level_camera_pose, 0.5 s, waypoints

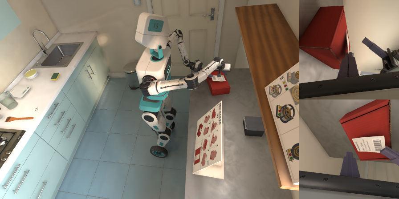R 454 1120 1215, 42 82 38, -84 20 51, 0. L 348 1178 1261, 71 17 -68, 24 -97 1, 0. Base. Camera 1279, -12 73 67, 99 17 0
R614780554542582538416520551000 L587794565571517432524403501000 B500500500

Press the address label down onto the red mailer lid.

R614780549 L586789561572517433524403501000
